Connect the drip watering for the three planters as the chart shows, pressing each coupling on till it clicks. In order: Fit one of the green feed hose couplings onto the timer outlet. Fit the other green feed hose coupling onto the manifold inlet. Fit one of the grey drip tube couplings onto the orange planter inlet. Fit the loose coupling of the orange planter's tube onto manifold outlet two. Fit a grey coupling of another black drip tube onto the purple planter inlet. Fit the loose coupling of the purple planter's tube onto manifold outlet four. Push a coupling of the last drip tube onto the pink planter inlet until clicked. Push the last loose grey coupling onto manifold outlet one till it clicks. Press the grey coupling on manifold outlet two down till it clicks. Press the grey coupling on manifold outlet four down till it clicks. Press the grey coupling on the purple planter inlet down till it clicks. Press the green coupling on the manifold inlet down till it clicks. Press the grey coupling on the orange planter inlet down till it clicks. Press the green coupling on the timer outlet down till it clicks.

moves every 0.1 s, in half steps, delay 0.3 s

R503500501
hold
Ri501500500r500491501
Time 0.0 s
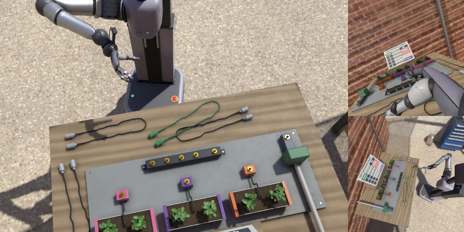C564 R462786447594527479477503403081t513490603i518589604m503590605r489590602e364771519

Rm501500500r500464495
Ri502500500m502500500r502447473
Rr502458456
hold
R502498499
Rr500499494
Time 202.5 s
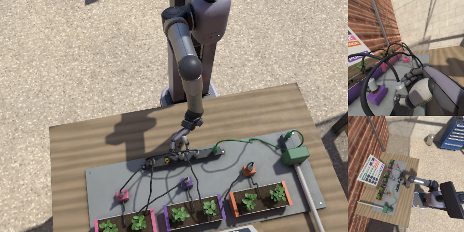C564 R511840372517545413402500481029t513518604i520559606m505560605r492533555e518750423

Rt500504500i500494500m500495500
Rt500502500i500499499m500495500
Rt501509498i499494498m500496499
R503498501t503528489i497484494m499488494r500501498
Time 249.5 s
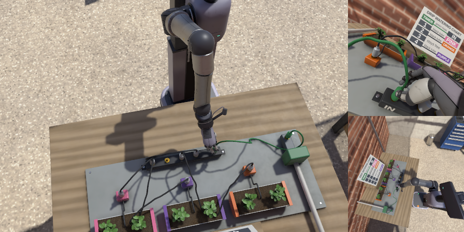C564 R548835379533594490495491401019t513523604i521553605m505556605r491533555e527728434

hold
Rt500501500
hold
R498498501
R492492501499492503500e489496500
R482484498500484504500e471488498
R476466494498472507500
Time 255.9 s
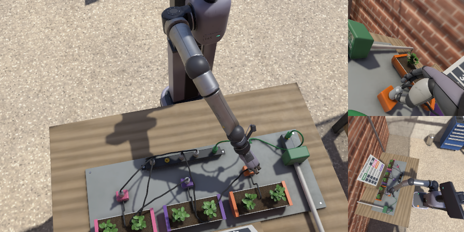C564 R585834358519598501549491413027t513520604i520559605m505559605r491534555e525751425

hold
hold
R498498501
Rr501500500
R498500501
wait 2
R503502503492500514500t500504499i500497499m500498499r499500500
R505504502487502522500t501517496i499491498m500493498r499500498
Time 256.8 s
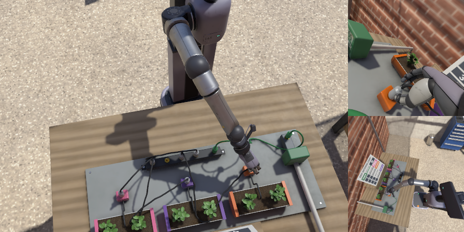C564 R585834358519598501549491413028t513519604i520559605m505560605r492534556e525751425

R507500502485502523500t500504500i500495500m500496500r499500500
Rt500501501m500497501
R504498500t499498502i501498501m500498501r500500501
Rt500501501i500496501m500496501
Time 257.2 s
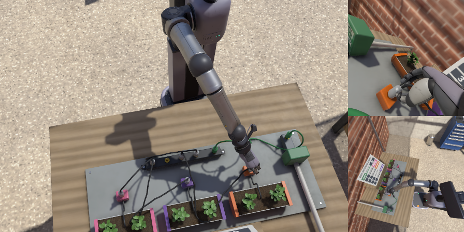C564 R585835358513599497549491413015t513528603i519554604m505556604r491534554e528750426

Rt500504500i500495500m500495500
Rt500505500i500494500m500495500
Rt500503500i500493500m500495500
Rt500499500i500494500m500495500
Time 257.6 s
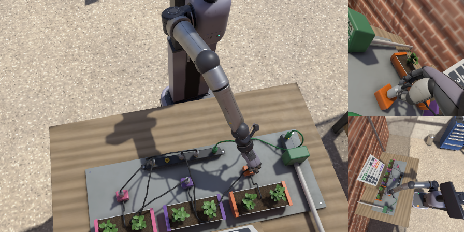C564 R585834358508599494549491413013t513526605i520551606m505552605r491534555e534749429

Rm500495500
Rt501510498i498494498m500496498
R500506504r500500499
R498512507t501511497i499495498m500497498
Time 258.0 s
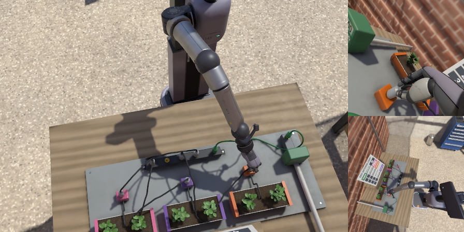C564 R586834358508599494549490413007t512527605i521545606m505547606r491534555e534749429

R498518505t501510497m500496498r500500499
R500524504t501510497r500500499
R500528504
R500534504
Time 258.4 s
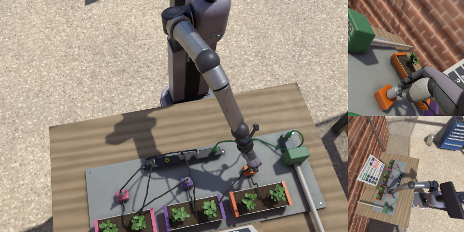C564 R586834358509599493549490413004t513529605i520544606m505548606r491534554e534749429

R500538504503500503500
R499542503
R499542503
hold
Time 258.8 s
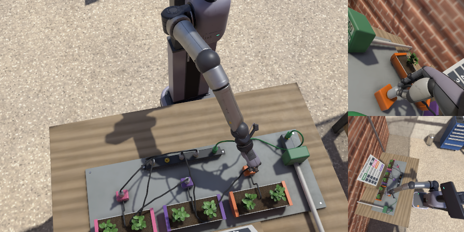C564 R586835358509599492549489414004t512529605i521543606m506548605r491534553e535750429

hold
hold
R498524501
R498508501
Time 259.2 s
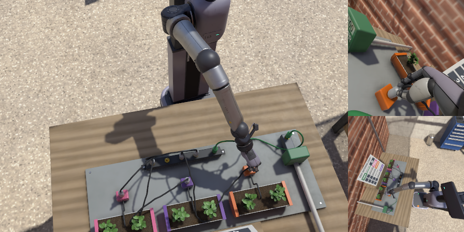C564 R586835358509599492549489414005t512529605i521543606m506549606r491534553e535751429

R498500501
R498494501
R498494501
hold
R500496500
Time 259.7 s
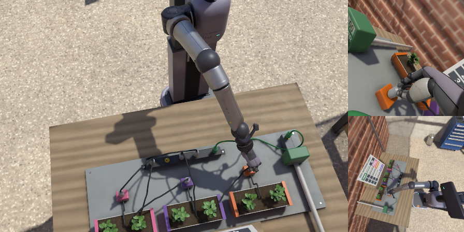C564 R586835358508599493549490413005t512529605i521543606m506549606r491534553e535750429

hold
hold
hold
Rt501508498i499498499m499496498
Rt501501499i500504500m500502499r500500501
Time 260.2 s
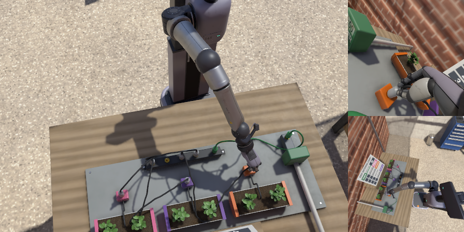C564 R586834358508600494549491413003t512529605i521543605m506548606r491534553e535749429

Rt500494500i500512501m500508500r500500502
Rt500492500i501514500m500510500
Rt500492500i499512500r500500502
Rt500496500i499506500r500500502
Ri499502500
hold
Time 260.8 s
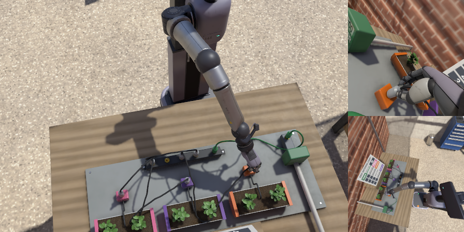C564 R585834358508600494549491413016t512525605i521552606m505554605r491534554e534749429

R502494506t500498500i500502500m500502500
R505488509
R515474516
R524460525m500501500
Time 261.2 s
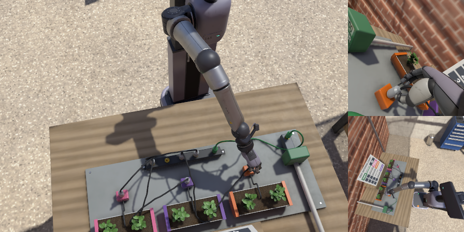C564 R585834358508600494549491413024t512521605i520558606m505558605r491534556e534749429

R541446534503494497500r501500500
R560440546504488494500
R578442558507482491500r500500499
R592452568508478488500
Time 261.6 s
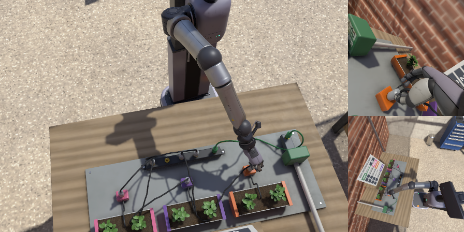C564 R588831360508600494549491413028t512519605i520560606m505559605r491534556e536746430

R603470579510476488500
R607490585510474488500
R609508589510474488500
R609518591510474488500
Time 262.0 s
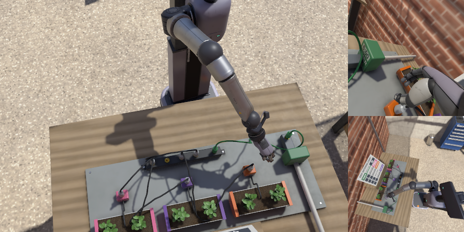C564 R599823369513599499556492418028t512519605i520560606m505560605r492534555e536741433

R606530588510476488500
R598546585508480488500
R584554575507484491500
R566552561
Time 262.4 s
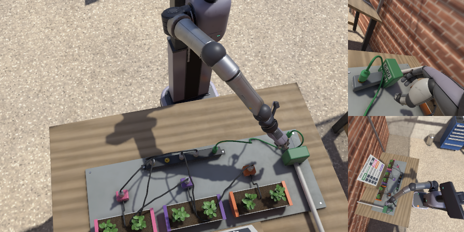C564 R616823382518598506566492425028t512519605i520560606m505560605r492534555e539743433

R547540544
R529526532
R516514520499498498500
hold
